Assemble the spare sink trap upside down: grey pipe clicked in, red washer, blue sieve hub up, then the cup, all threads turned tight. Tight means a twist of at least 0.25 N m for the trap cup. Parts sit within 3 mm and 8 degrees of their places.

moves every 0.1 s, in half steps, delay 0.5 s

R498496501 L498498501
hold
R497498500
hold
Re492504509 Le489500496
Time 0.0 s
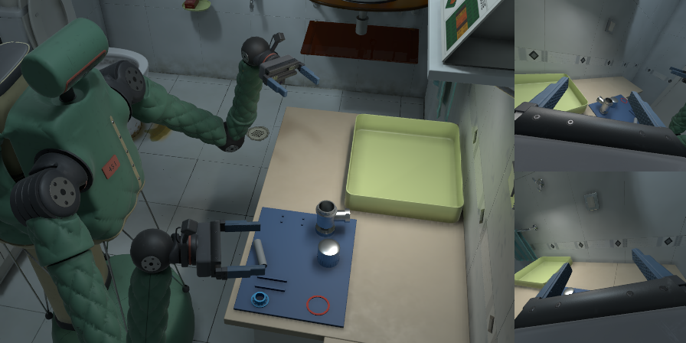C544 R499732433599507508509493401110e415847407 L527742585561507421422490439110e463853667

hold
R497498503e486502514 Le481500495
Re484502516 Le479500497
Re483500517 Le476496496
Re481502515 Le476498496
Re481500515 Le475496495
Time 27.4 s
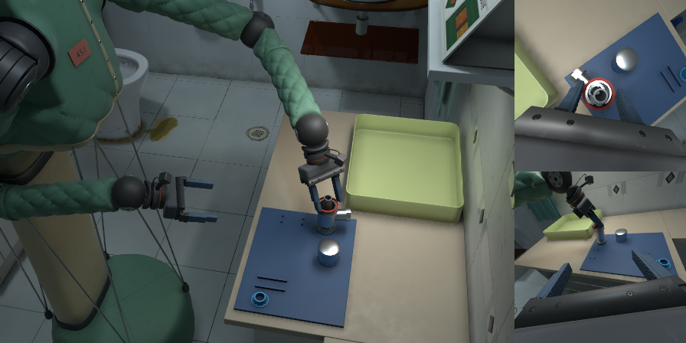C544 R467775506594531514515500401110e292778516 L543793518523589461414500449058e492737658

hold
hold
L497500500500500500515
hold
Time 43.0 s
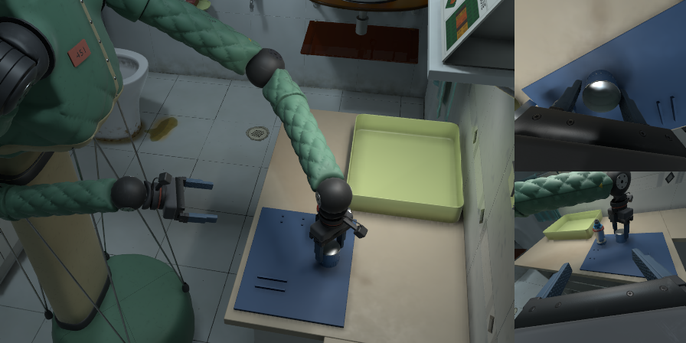C544 R467775506594531514515500401110e291778516 L542812492500600500422500437058e499741610

R579522502499464506500e614574390 L499414508499450498500
R594528501499454506500e636574334 L497400518500428500500
R601528497498450504500e652560300 L496390529498418501500
R598528497498450504500e659536300 L496396542498416501500
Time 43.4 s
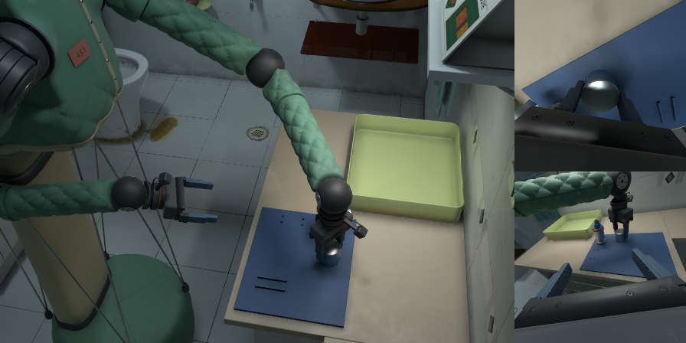C544 R467775506594531514515500401110e291778516 L542812492500600500422500437058e499741610

R598528497500448503500e664516316 L495404561500414500500
R598526497501448502500e670500342 L497416575500416500500
R598526497501448502500e671490375 L497438585497420500500
R596528497503450500500e671486412 L497462585497428500500e492496569
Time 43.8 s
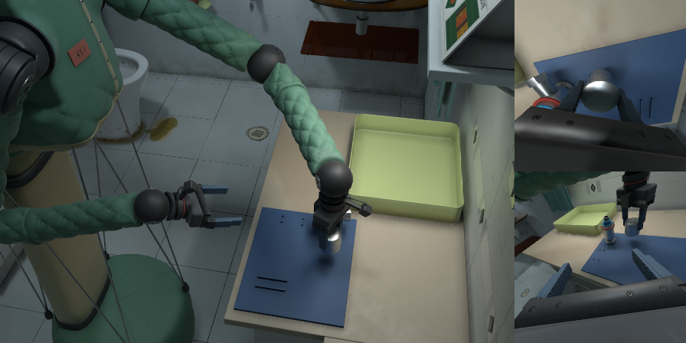C544 R482780507587534536539500408110e311790496 L542797494501600499447500415058e500739614

R597526495504448499500e674480440 L498492567498444501500e496492555
R594526495504450499500e672478467 L500512538500462503500
R593526493506452498500e675472486 L497518515500480503500
R594526495507452496500e679464501 L498508507
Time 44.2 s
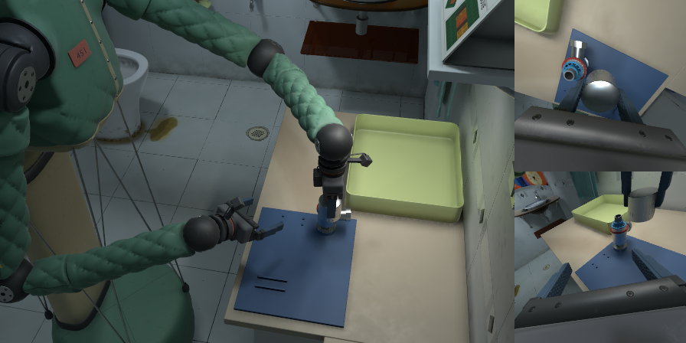C544 R503786505567535565569501428110e343795458 L541777505501600499506499400058e498740624

R587524501507454496500e672458514
R579522511506458495500e664452526
R552518519505470496500 L497496503
R529510526503480497500
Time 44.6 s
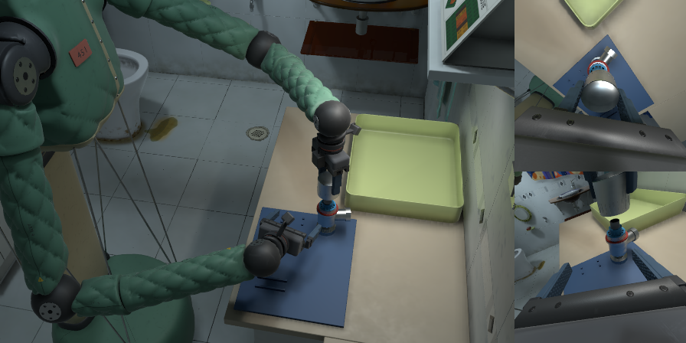C544 R524793504539533586591502458110e377791445 L541775519501600498546498411058e496741636

R511506522502490499500
hold
R497500503
hold
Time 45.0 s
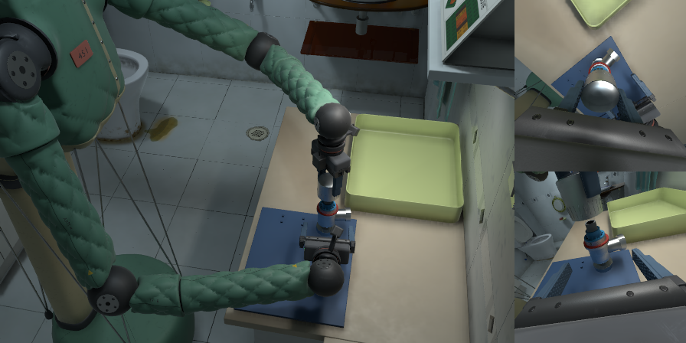C544 R543799504508526596600501491110e411783446 L542776519501600498549498413058e495742636

hold
hold
hold
hold
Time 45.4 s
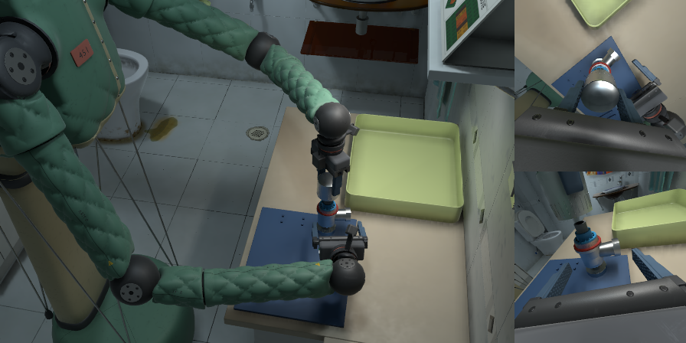C544 R547801508499524597600500501110e420780450 L541776520501600498549498413058e495742637

R498496504
hold
hold
hold
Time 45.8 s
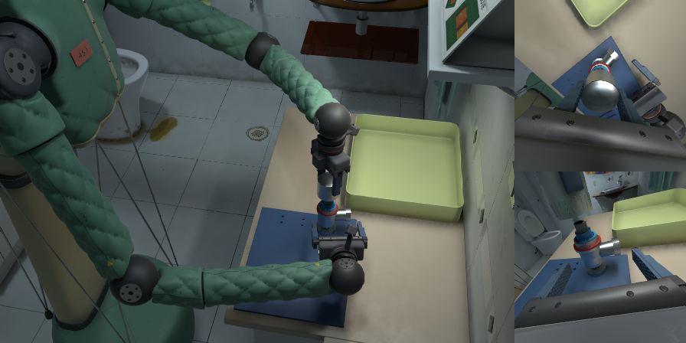C544 R547801508500525597600500500110e420780450 L541776519501600498549498413058e495742636

R498502525500498500500 L498512501504500499500
R495508551 L498528501
R495512563 L498536501504500499500
R497512557 L500534503
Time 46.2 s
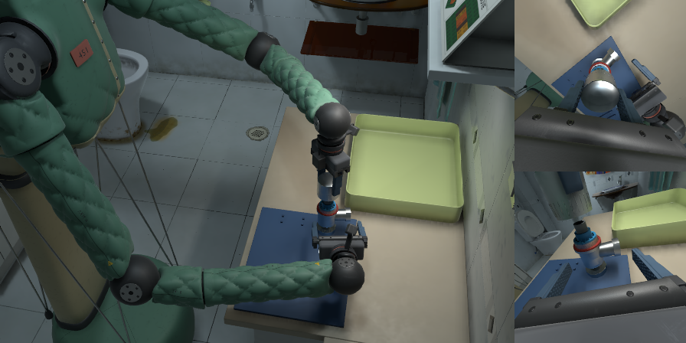C544 R547801508500525597600500500110e420780450 L541776519501600498549498413058e495742636

R497508541 L500522503
R497502521 L498508501
R498498510
hold
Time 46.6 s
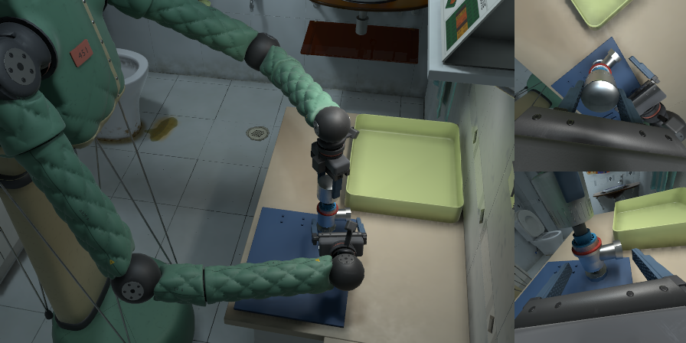C544 R547802513499525597600500501110e421781452 L541779519501600500549499413058e495743636

hold
R497496500501500502460
R497496500501500502460 L498498501
R498498501500500500460
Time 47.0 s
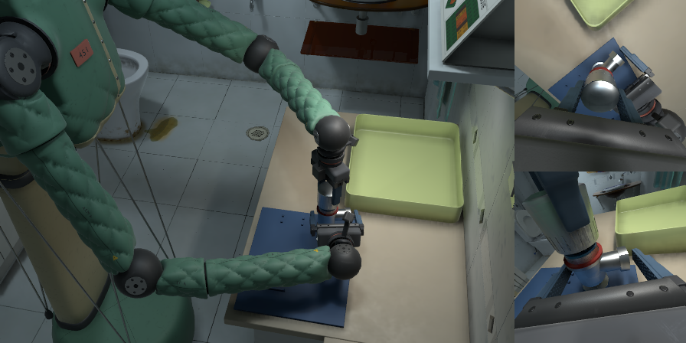C544 R547804522499525597600500501110e421782456 L542785520501600501549500413058e494744635

R498498501499500498490
R498498501500500500490
R500498500500500500490
hold
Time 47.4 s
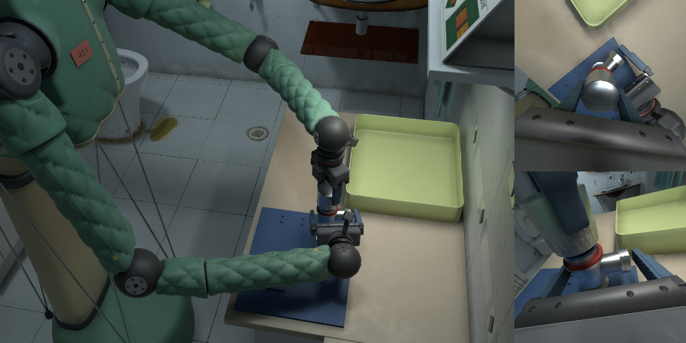C544 R547804522499524597600500501101e421782456 L542785520501600501549500413058e494744635

hold
hold
hold
L497502500498500501500
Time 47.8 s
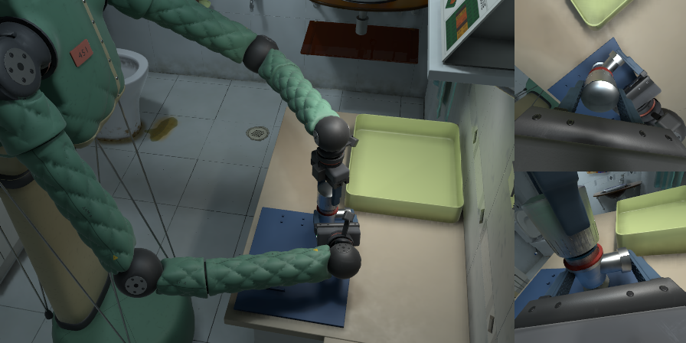C544 R547804522499524597600501501089e421782456 L542785520501600501549500413058e494744635

L499508498
L499512498
L498510501
L498508501
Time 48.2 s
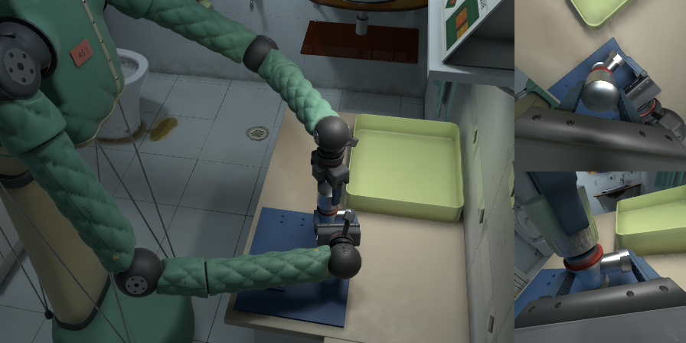C544 R547804522498524597600501502089e421782456 L542785520501600501549500413058e494744635

L498502501500508500500
L497500500500544500500
L496500501500586500500
L497500503501608502500
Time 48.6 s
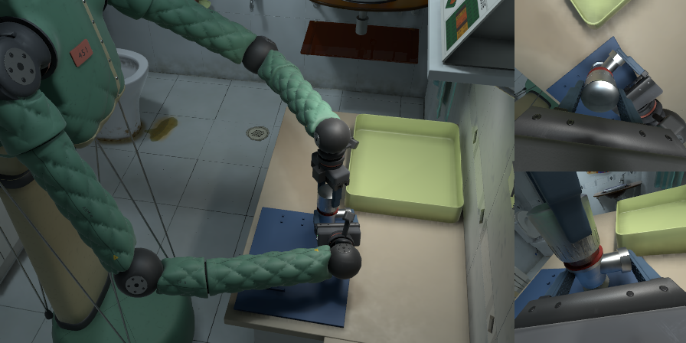C544 R547804522498524597600501502089e421782456 L542787519501600500549500413058e493745635

L497500503503612500500
L497500503503610500500
L497500503503610500500
L497500503503610500500
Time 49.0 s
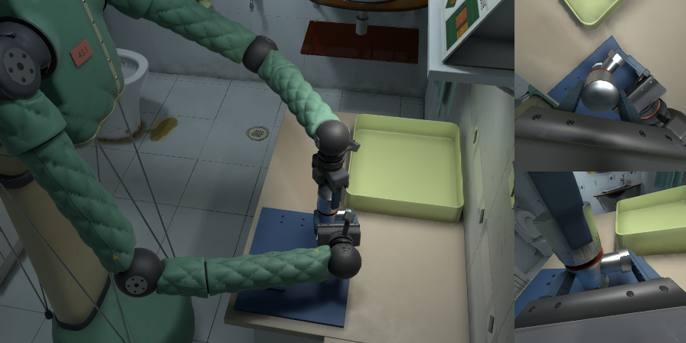C544 R547804522498524597600501501089e421782456 L542788519501600500537500407058e494744636

L498500504503612500500
L498500504504612499500
L498500504504612499500
L500500503503612497500
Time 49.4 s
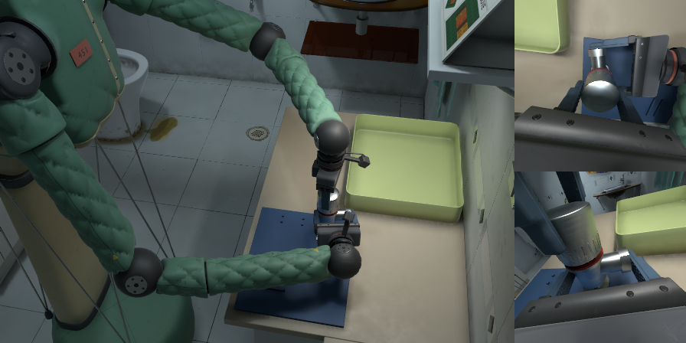C544 R547804522498524597600501501089e421782456 L542789519501600500460500408058e500734639

R497498500 L500500503502610499500
L500500503502612499500
L500500503502610499500
L500500503502612499500
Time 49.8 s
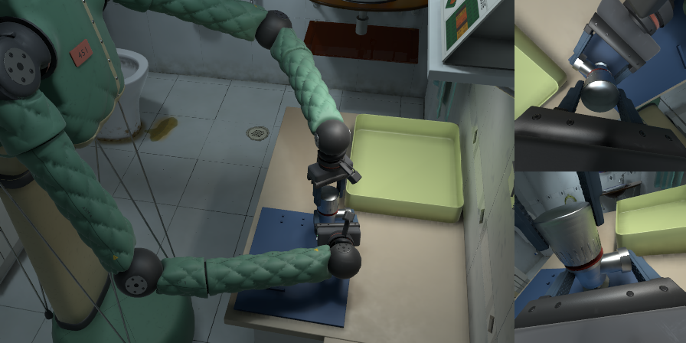C544 R547804522498524597600501501089e421782456 L542789519500600499406500465058e505725640

L500500503502612499500
L501500502503612497500
L501500502502612499500e510480487
L501500502502612499500
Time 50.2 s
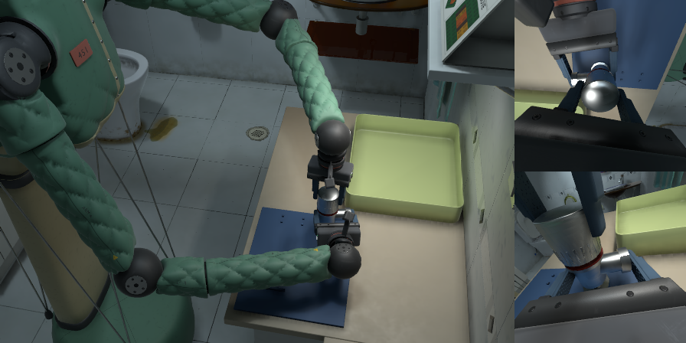C544 R547804522499524597600501501089e421782456 L542789519500600500410500544058e508717640

L501500502502610499500
L501500502502612499500
L500500500502602499500
L500500500502564499500
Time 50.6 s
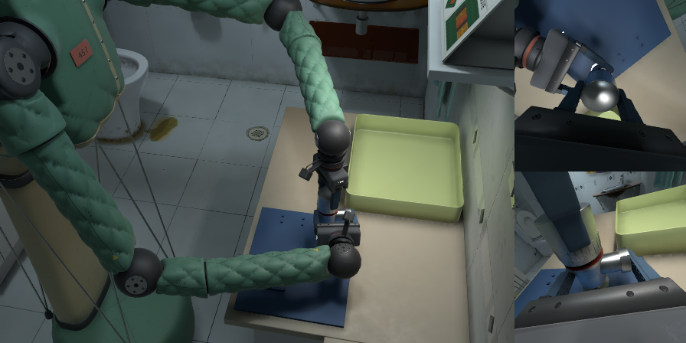C544 R547804522499524597600501501089e421782456 L542789519500600500470500595058e511710640

L500500500500526497500
hold
hold
L500500500502500499510
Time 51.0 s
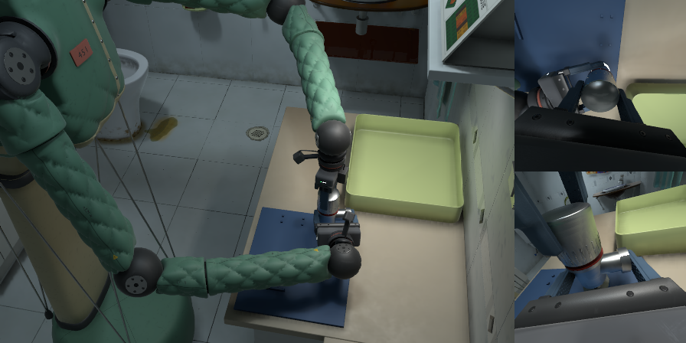C544 R547804522499524597600501501089e421782456 L542789519500600500549500587058e513704639

L500500500502500499508
hold
hold
L498496501500492497500
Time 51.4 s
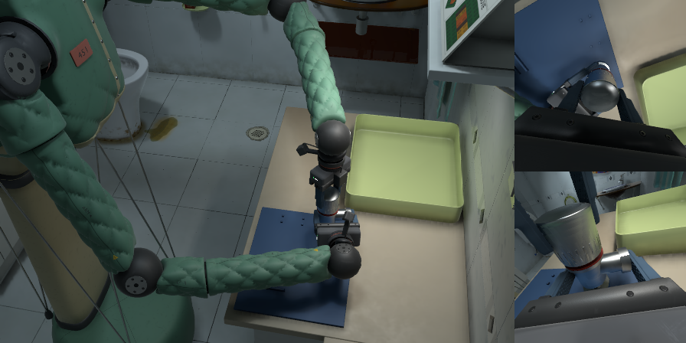C544 R547804522499524597600501501089e421782456 L542789519500600500572500570058e514702639

L498496501500452497500
L497496500500410500500
L497498500498388501500
L497498503499388498500
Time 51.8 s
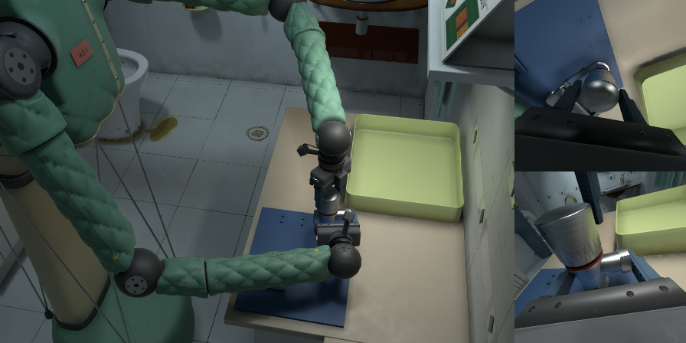C544 R547804522499524597600501501089e421782456 L542789519500600500572500569066e514702638

L497498503499386498500
L497498500499384498500
L498498501499386498500
L497498500499386498500
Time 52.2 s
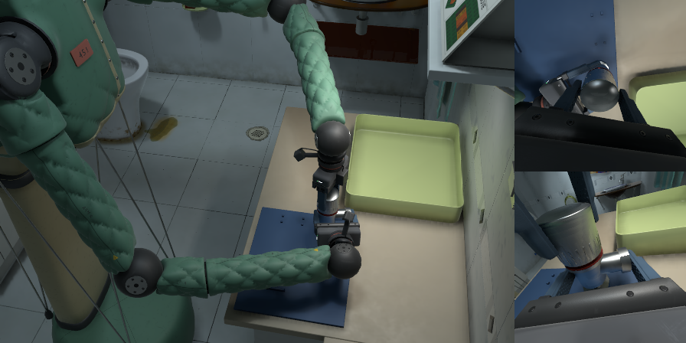C544 R547804522499524597600501501089e421782456 L542789519501600501545499589066e513704639

L497498500500384500500
L497498500500386500500
L497496500499386498500
L497498500499386498500
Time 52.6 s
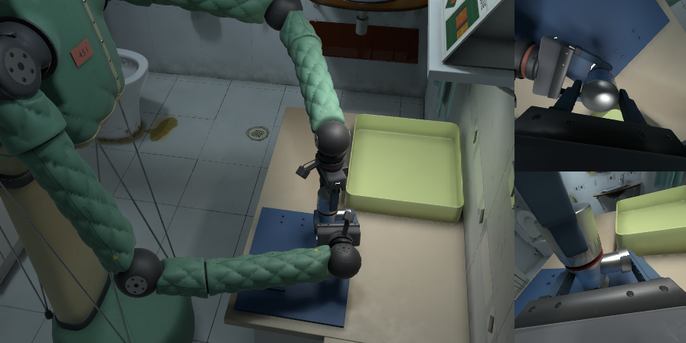C544 R547804522499524597600501501089e421782456 L542789520501600501464500593066e511711640

L497498500499384498500
L497498500499386498500
L497496500499386498500
L497496500500386500500e478550482
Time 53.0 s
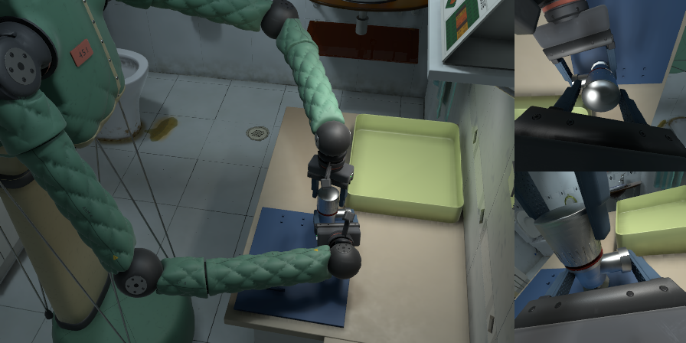C544 R547804522499524597600501501089e421782456 L542789520500600501407500535066e508718640

L497498500500386500500
L497500500499384498500
L500498500500384497500
L498498501500384500500
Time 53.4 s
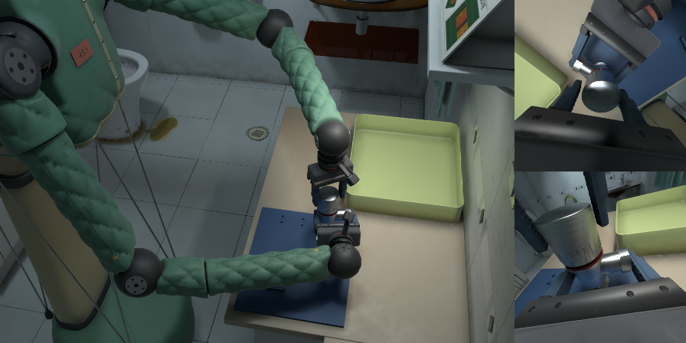C544 R547804522499524597600501501089e421782456 L542789520501600500411501455066e504726640

L497498500500386500500
L497498500499388498500
L497496500500396497500
L498498501500408500487
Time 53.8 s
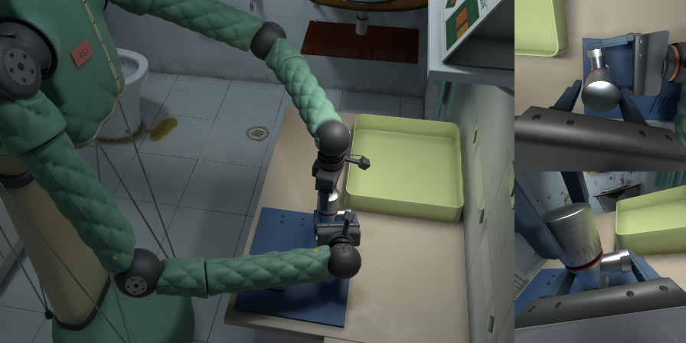C544 R547804522499524597600501501089e421782456 L542789519501600500474500403066e499736638

L497498500500444500500
hold
hold
hold
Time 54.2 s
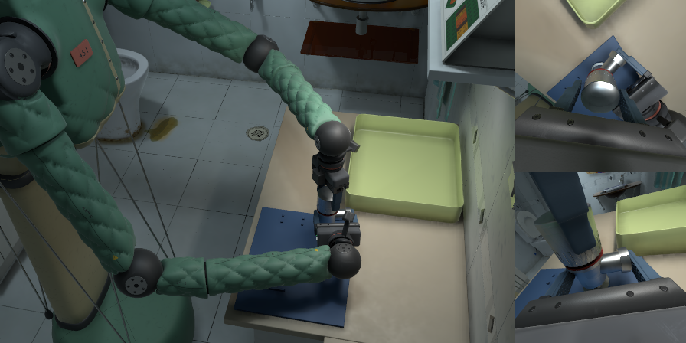C544 R547804522499524597600501501089e421782456 L542789519500600500554500416066e493745635

hold
L498498501502546499500
L498498501502592499500
L498498501502612499500e533454509
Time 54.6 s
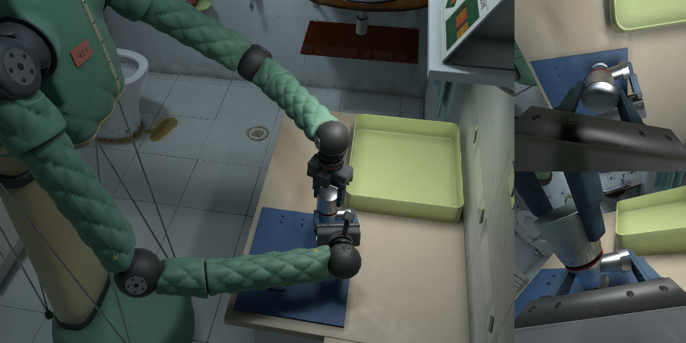C544 R547804522499524597600500501089e421782456 L542789519500600500585500447058e489751633

L497498500503614500500
L497498500501614502500
L497498503501612502500
L497498503503612500500
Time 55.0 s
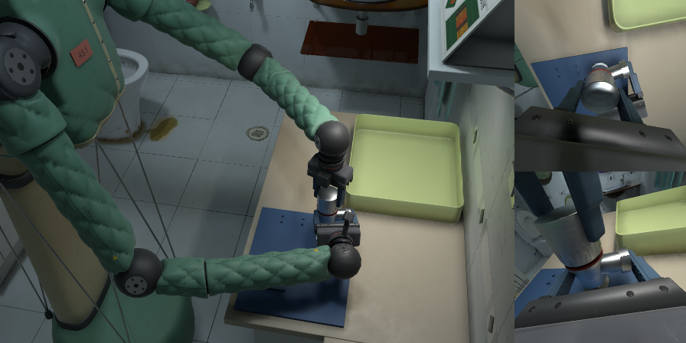C544 R547804522499524597600500501089e421782456 L542789519500600500578500438058e490749634

L497498503503614500500
L497498503503612500500
L497498503502612499500
L498498504502610499500
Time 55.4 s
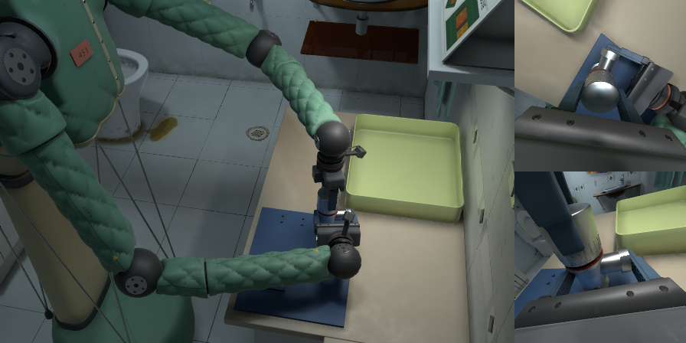C544 R547804522499524597600501501089e421782456 L542789519501600500507500400058e497739637

L498498504503612497500
L500498503503614497500
L500498503503614497500
L500498503502612499500
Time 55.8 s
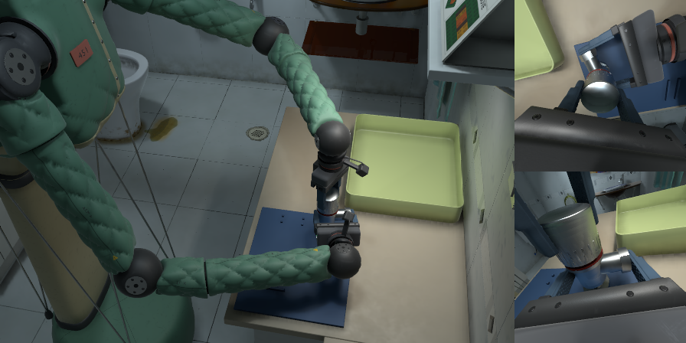C544 R547804522499524597600500501089e421782456 L542789519500600500431500428058e502730639

L500498503502614499500
L501498504502612499500
L501498504502612499500
L500498503502614499500
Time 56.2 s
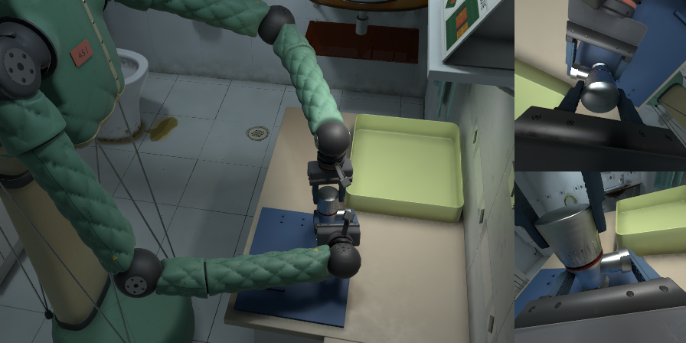C544 R547804522499524597600500501089e421782456 L542789519500600500400500501058e507721640

L501498502502614499500
L501498502502612499500
L501498502502612499500
L501498502502612499500
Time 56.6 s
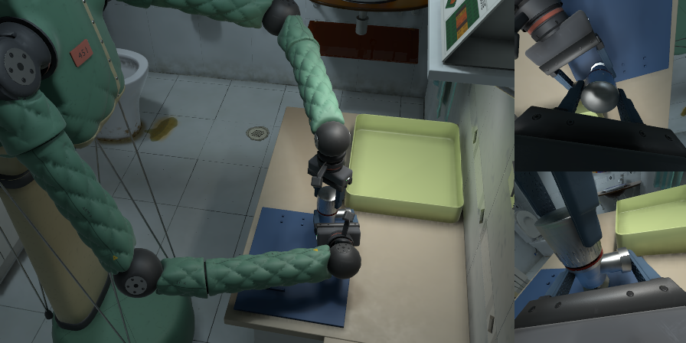C544 R547804522499524597600501501089e421782456 L542789519500600500432500574058e510713640

L501498502502606499500
L501498502502568499500
hold
hold
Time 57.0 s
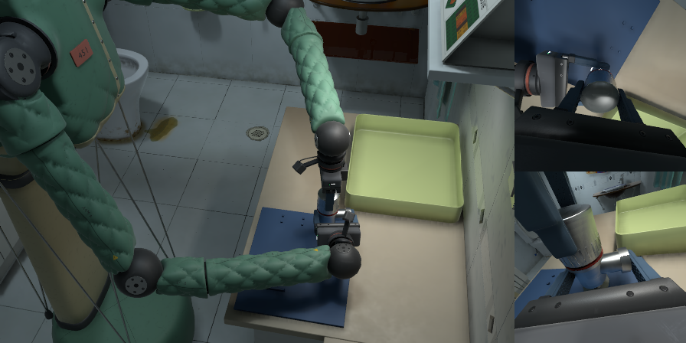C544 R547804522499524597600501501089e421782456 L542789519500600500509500600058e512706639

hold
L500498500502500499510
L500498500502500499508
hold
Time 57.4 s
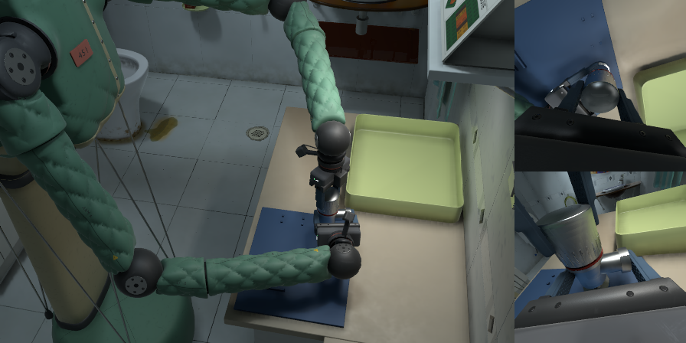C544 R547804522499524597600501501089e421782456 L542789519500600500571500571058e514701639

hold
L497496500500474497500
L497496500500430497500
L498498501499398498500
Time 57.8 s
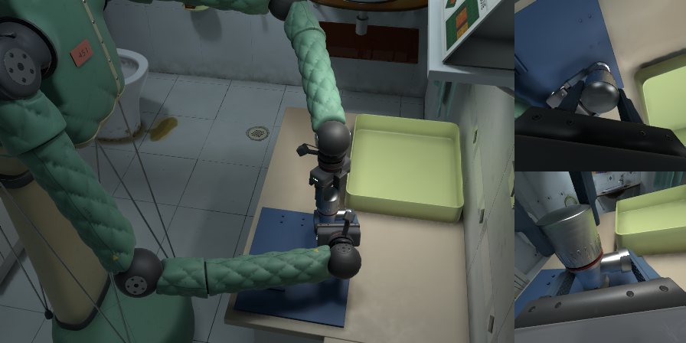C544 R547804522499524597600501501089e421782456 L542789519500600500572500569058e514701638

L498498501500386500500e487542497
L497498500500386500500
L497498500499386498500
L497498500499386498500
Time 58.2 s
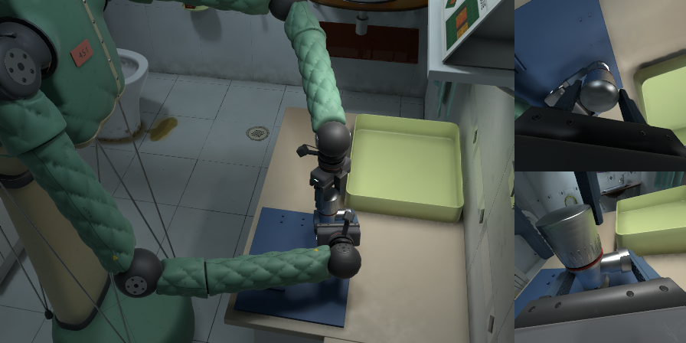C544 R547804522499524597600501501089e421782456 L542790519501600500567499574066e514701638

L498498501499386498500
L497498500499386498500
L498496501499386498500
L497498500499384498500
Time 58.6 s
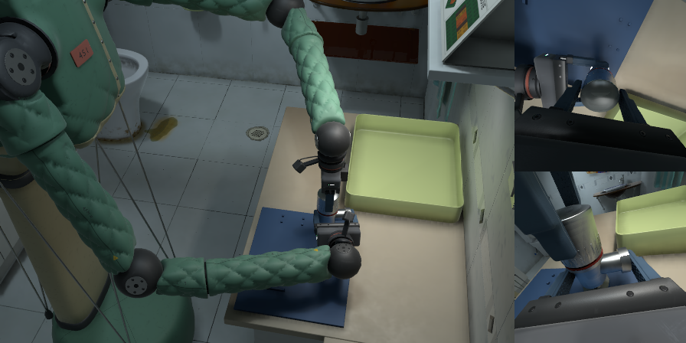C544 R547804522499524597600501501089e421782456 L542790519500600501495499600066e512708639

L498498501499384498500
L497498500499384498500
L497496500500386500500
L497498500500388500500
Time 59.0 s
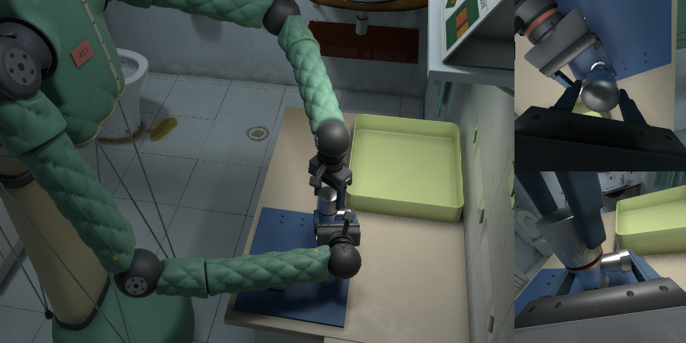C544 R547804522499524597600501501089e421782456 L542790519501600501423500563066e509715640

L497498500499384498500
L497498500499386498500
L497498500499388498500e475550482
L498498501499386498500
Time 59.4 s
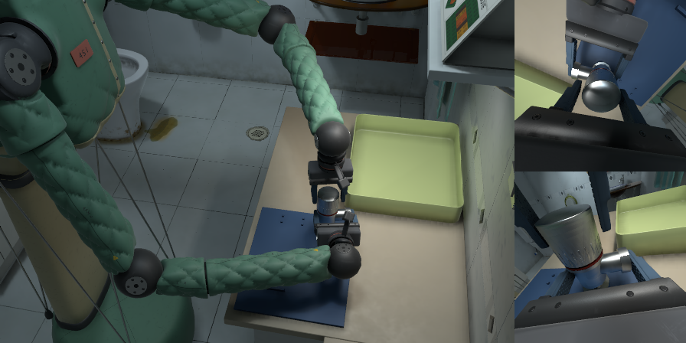C544 R547804522499524597600501501089e421782456 L542790520501600500401501484066e506723640

L498498501500386500500
L498498501500386500500
L499498498502388499500
L497498500500392497500
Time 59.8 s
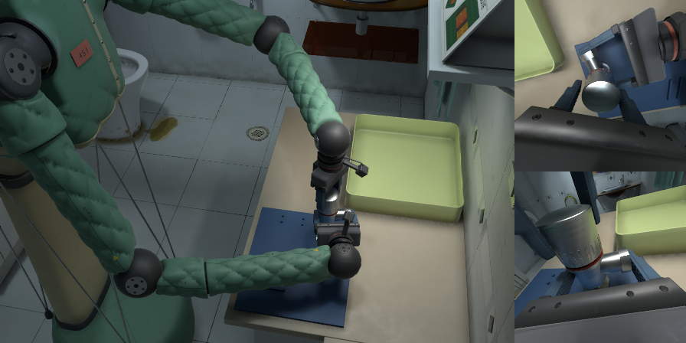C544 R547804522499524597600501501089e421782456 L542790519500600500446501416066e502731639

L497498500499400498500
L497496500500426500487
L497496500500462500500
hold
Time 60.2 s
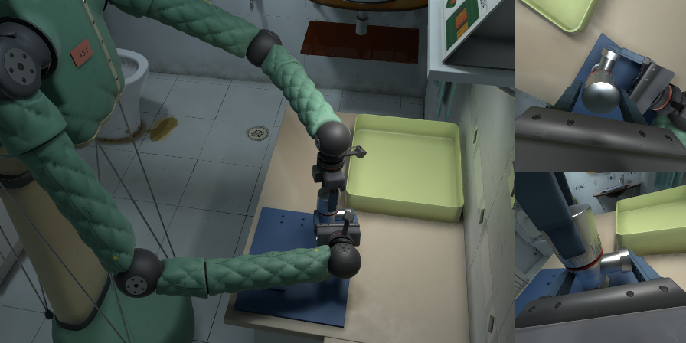C544 R547804522499524597600501501089e421782456 L542790520500600500527500404066e496741637

hold
hold
hold
L498500501502546499500
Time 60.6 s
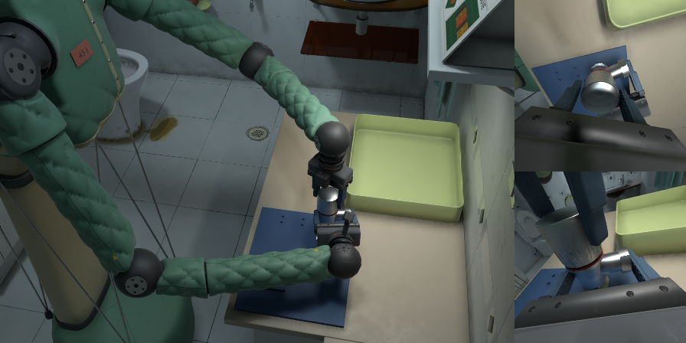C544 R547804522499524597600501501089e421782456 L542790519500600500582500443066e490750634

L498500501502592499500
L498500501500614500500
L498500501501614502500
L498500501503612500500
